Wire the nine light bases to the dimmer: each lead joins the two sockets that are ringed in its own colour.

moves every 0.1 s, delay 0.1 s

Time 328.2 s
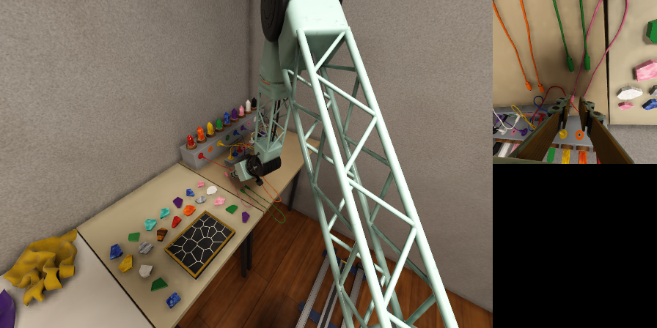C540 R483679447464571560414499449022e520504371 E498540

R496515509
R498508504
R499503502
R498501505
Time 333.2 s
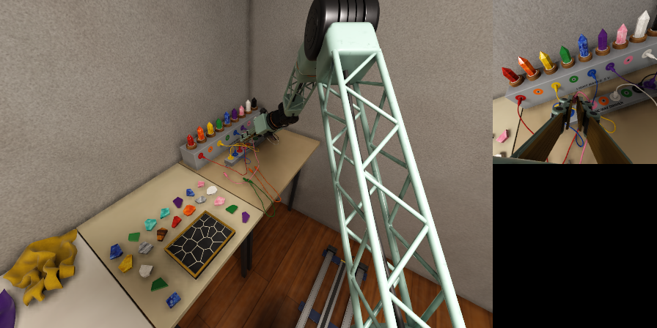C540 R493657499440567544577534554011e546515382 E498540

R504501525514485489500
R503506518510491493500
R502515509505495496500
R500525503503498498500
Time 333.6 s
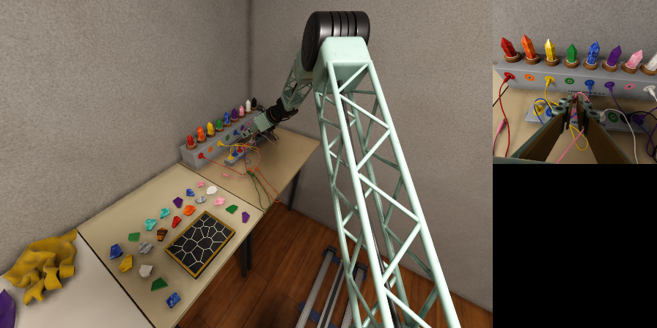C540 R495658511442570541560502580011e546522387 E498540

R500534501
R502532500
R504521500
R504509500
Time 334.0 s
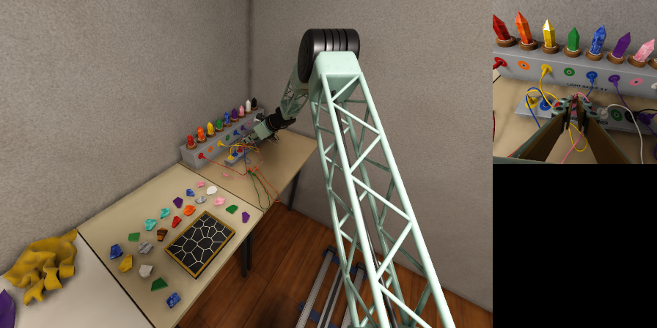C540 R495671512442570542558499581011e546530391 E498540

R502503500
R501501500
hold
hold
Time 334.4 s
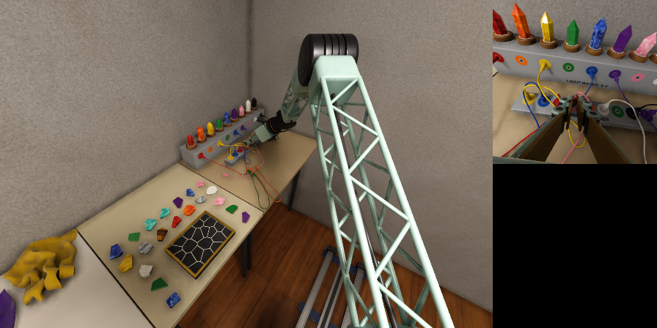C540 R496674512442570542559499581011e547532392 E498540

hold
hold
hold
hold
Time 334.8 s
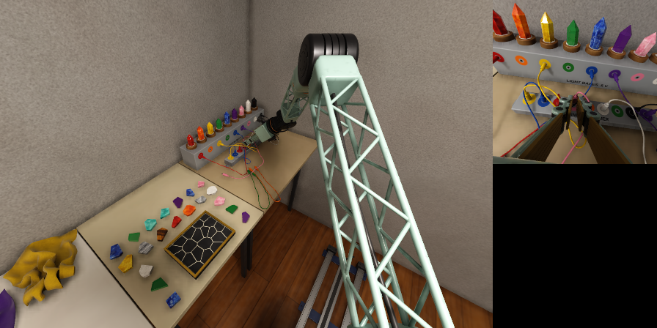C540 R497674512443570542559499581011e547531392 E498540

R500504500499500500500
R500507500
R500509500499501500500
R500507499
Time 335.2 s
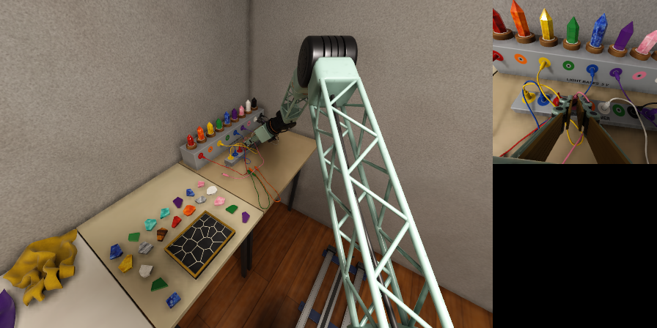C540 R497676512443571541559500581011e547533393 E498540

R500507499
R500507500
R500509500
R500511500
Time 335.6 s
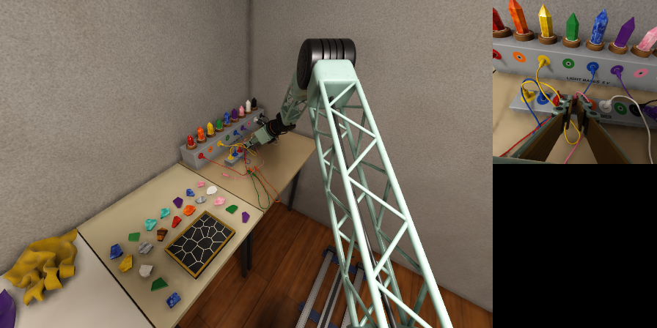C540 R496677512443570542559501580011e547534394 E498540

R500513500
R500514500
R500513500499500498500
hold
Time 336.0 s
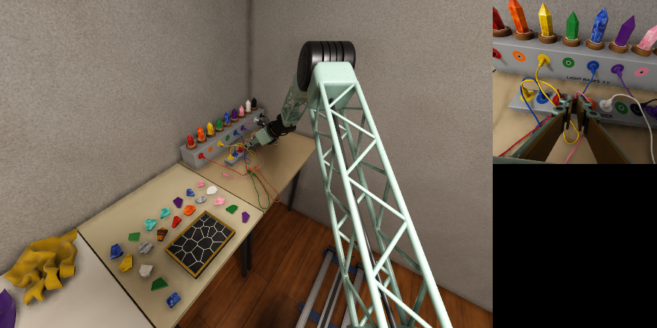C540 R497679512442569542559501581011e547536394 E498540

hold
R500507500
R500503500499500498511
R500502500
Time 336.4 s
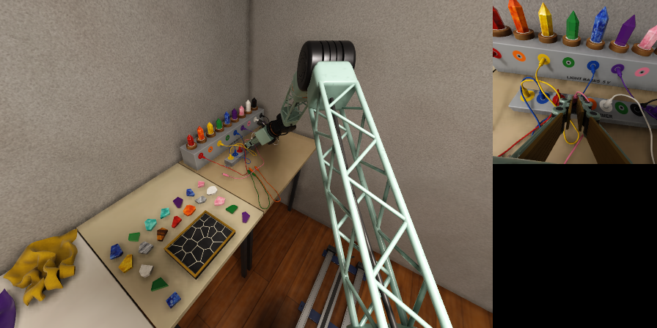C540 R497679512442570541559501581011e547535394 E498540

hold
hold
R500502498
R503498497
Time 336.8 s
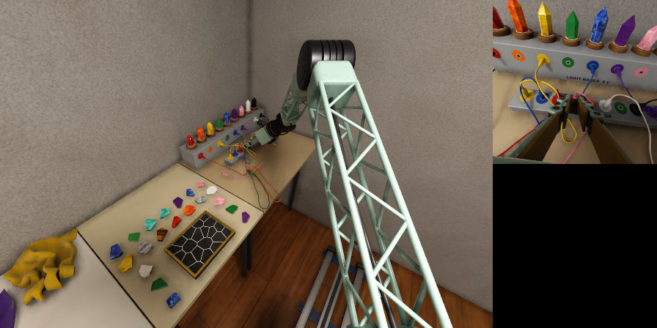C540 R497678512442570542559500581021e547535394 E498540

R507491494
R511477492499500499500
R511466491499499498500
R506464492498498497500
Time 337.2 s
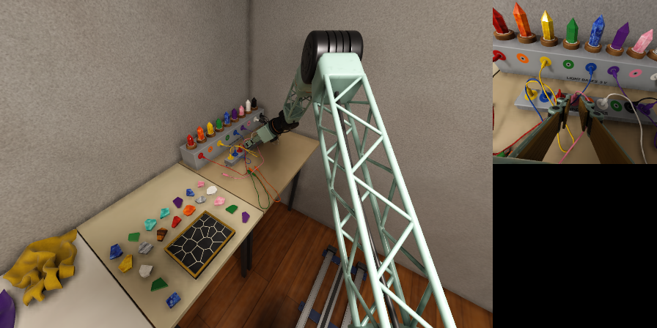C540 R500672509443571542560500580022e548530391 E498540

R499467492497498496500
R489474484495497494500
R482481473495496493500
R475489463494496491500
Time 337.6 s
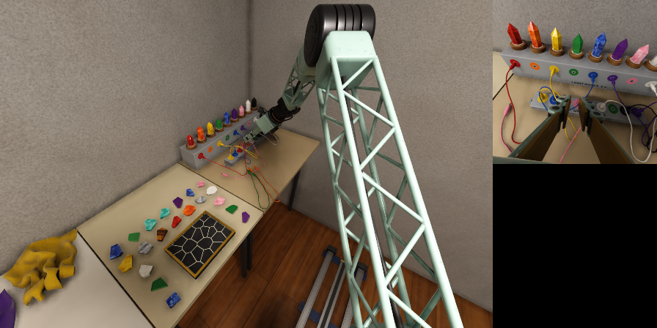C540 R498659503447576537557500582022e547518385 E498540

R471493454493496490500
R467496450492495489500
R467498450492495488500
R467499450492494488500
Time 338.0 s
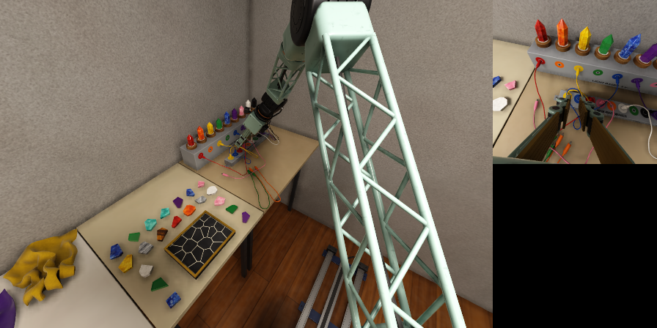C540 R486656484456585528552499585022e535505375 E498540

R468499450492494489500
R471500454493496491500
R474501460494497493500
R481502471495497496500
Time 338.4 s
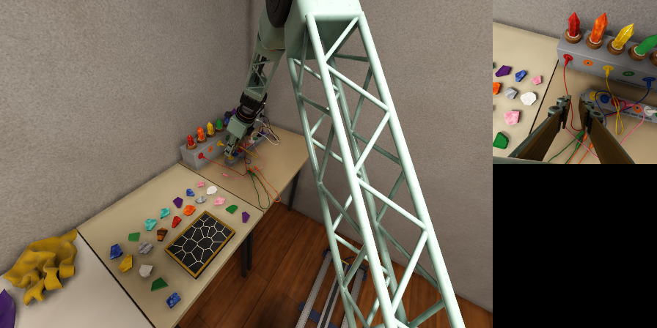C540 R473656463467593519547499588022e522496366 E498540

R488502482497498498500
R495502491
R498502497
hold
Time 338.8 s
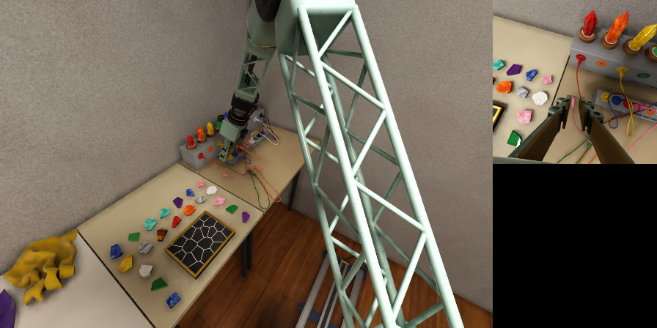C540 R469656456470594516545499589022e517494362 E498540

hold
hold
hold
R500505500
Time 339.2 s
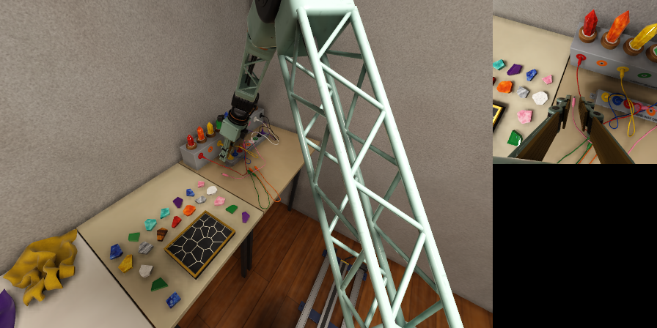C540 R469657456470594515545500589022e517494362 E498540

R500511500
R501521499
R501529499
R501537500500499501500
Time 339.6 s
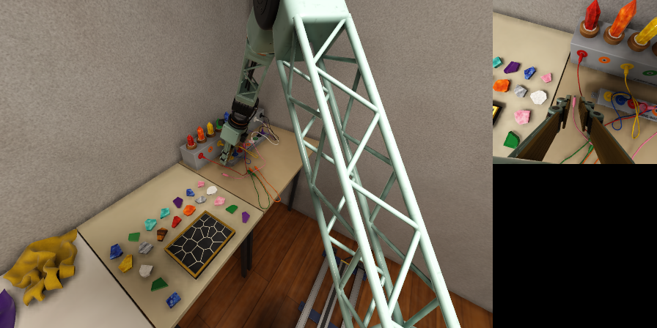C540 R469663456470594515545500589022e516497365 E498540

R500541500
R499539501
R498534500501500500500
R498526501
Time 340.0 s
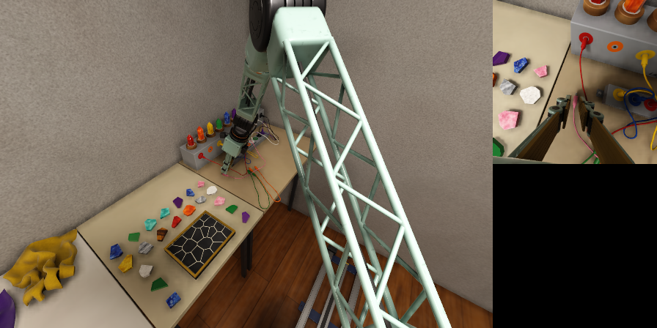C540 R469680456469594514544501590022e515507373 E498540

R498517500
R499508500
R500502500
hold
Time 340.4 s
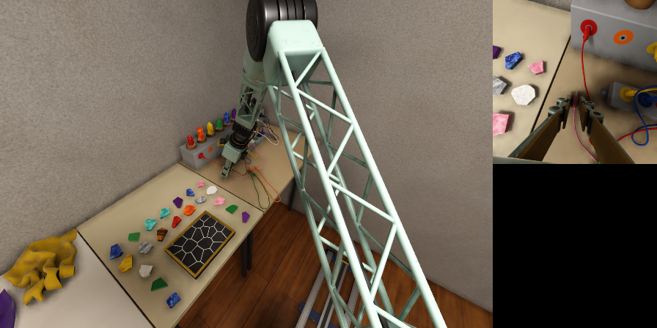C540 R468687456469594514544501590022e513512376 E498540

hold
R500500500
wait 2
R501494499
R502487498
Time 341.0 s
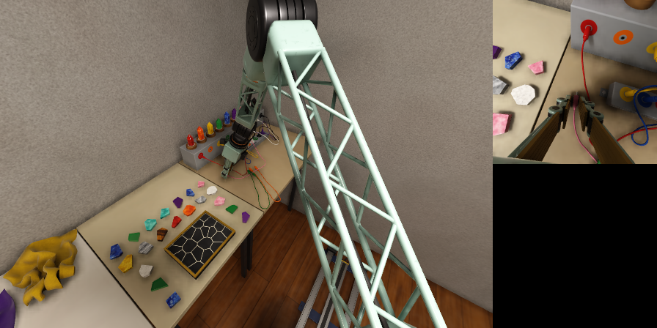C540 R468687456469594515544501590022e513512376 E498540

R505477496500501500500
R508472494499503499500
R514474493497508497500
R519482494495514496500
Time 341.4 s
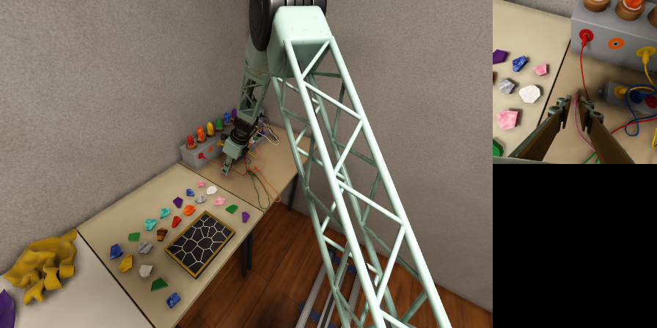C540 R471678455470594515546500589022e515505371 E498540

R523492495493518495500
R527498495492520494500
R530502496492522493500
R532503496492523492500
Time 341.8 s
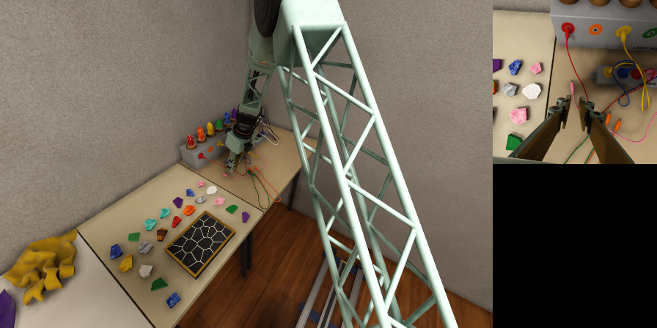C540 R480673452479597514567504574022e517500368 E498540

R534504496491524492500
R536506496491525492500
R533510497492523492500
R527514497493519493500
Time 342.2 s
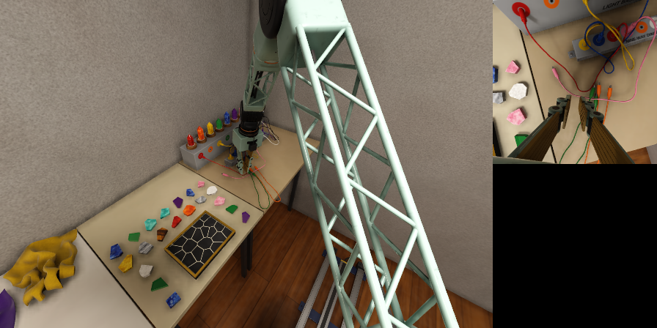C540 R493674451490599507587505550022e520501369 E498540

R519522498495511495500
R512527499498505497500
R505524500
R502517500
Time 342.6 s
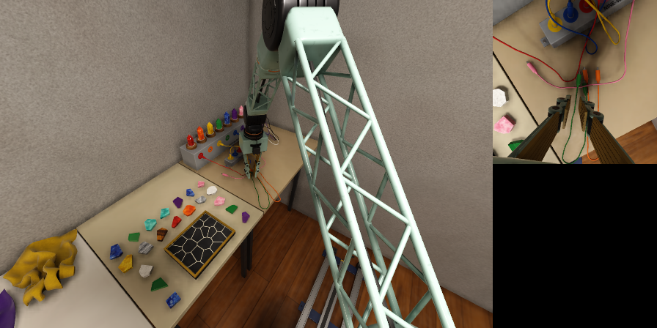C540 R504683449499600500596501527022e521508375 E498540

R501509499
R500504500
R500501500
R500501500500500499478
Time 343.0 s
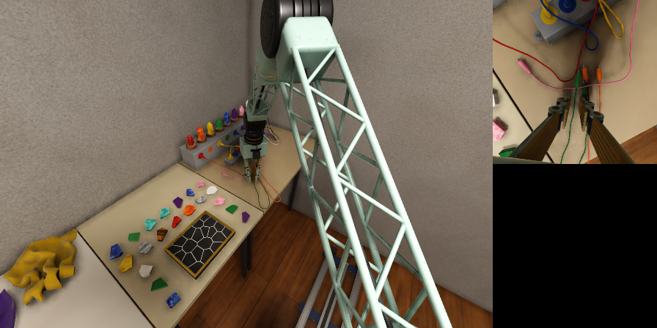C540 R504688449499600500596501527022e521511377 E498540

hold
R499501500
hold
hold
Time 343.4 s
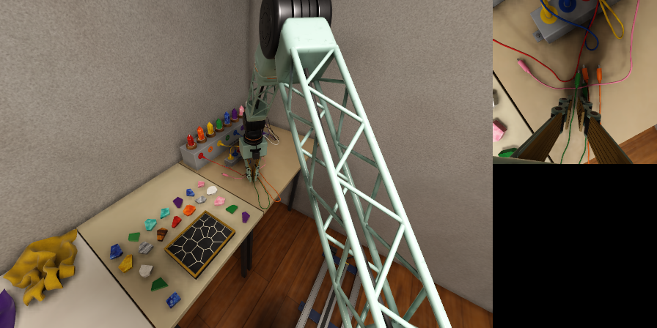C540 R504688449500600500596500527006e520511377 E498540

hold
R500499500
R500493499
R499486496500499500500
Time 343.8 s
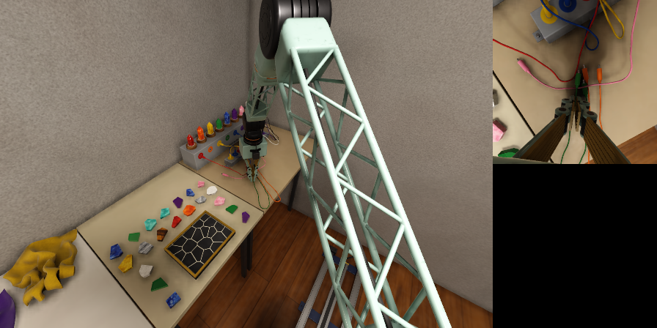C540 R504688449500600500596500527001e520511377 E498540

R497479492500495500500
R496476489500491500500
R494480483499484500500
R492489477499478500500
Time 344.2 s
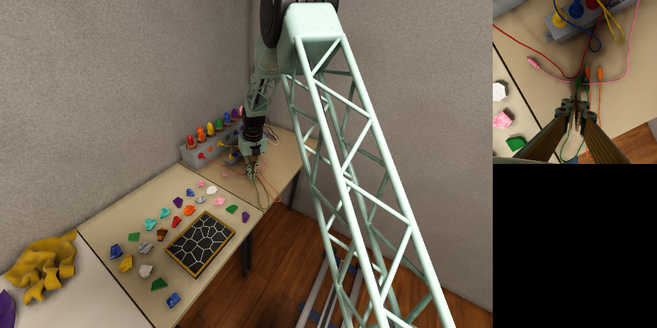C540 R503680446500600501594500534001e520504372 E498540

R492500473499475500500
R495507472499475500500
R500515476499476500500
R504520480498478500500
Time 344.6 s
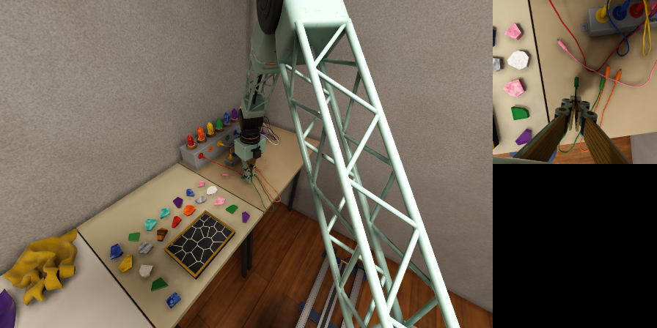C540 R500678435500600501576499565001e518499367 E498540

R506520485499486500500
R505516489499495500500
R503509493500499500500
R502504498500500500520
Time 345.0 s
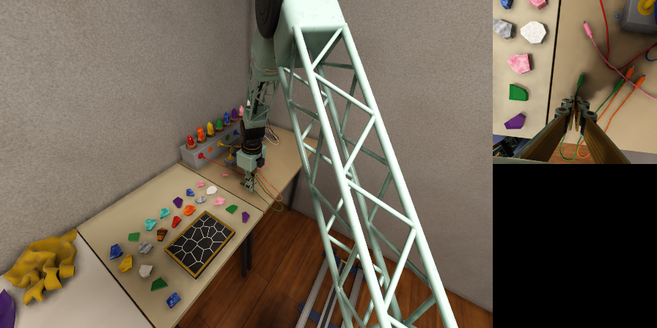C540 R502686428500600500559500580001e518501369 E498540

R501500500
hold
hold
R500499500
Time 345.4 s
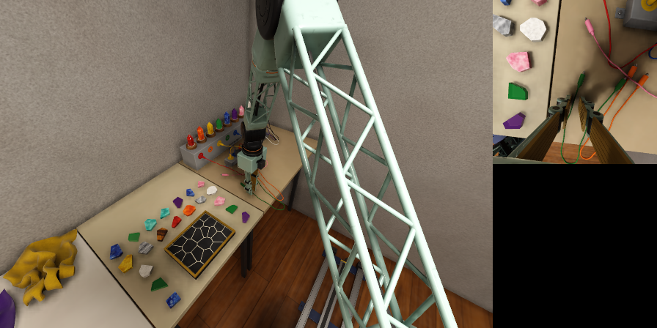C540 R503687428500600500559500580022e518501369 E498540

R500495500
R500488500
R500477500
R500469500
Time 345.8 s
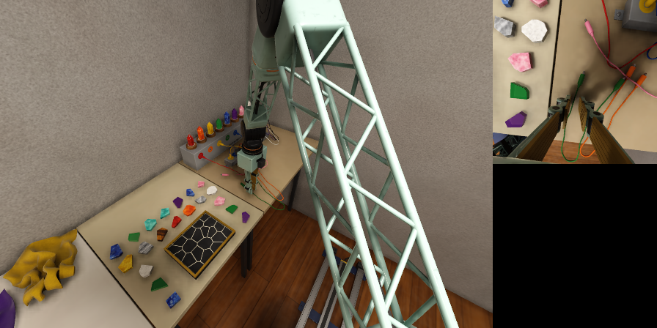C540 R503685428500600500559500580022e518500368 E498540

R500472500
R500480501
R500490500
hold
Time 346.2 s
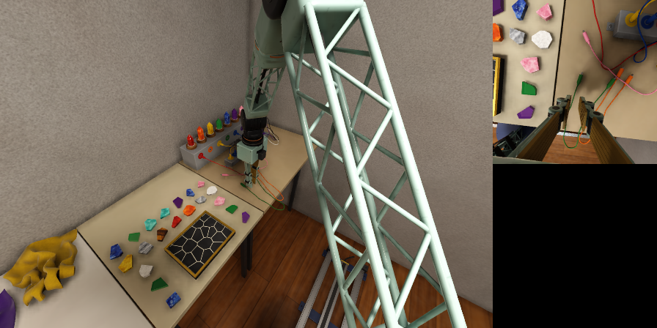C540 R503674428500600501559500580022e520492361 E498540

hold
hold
R500499500
hold
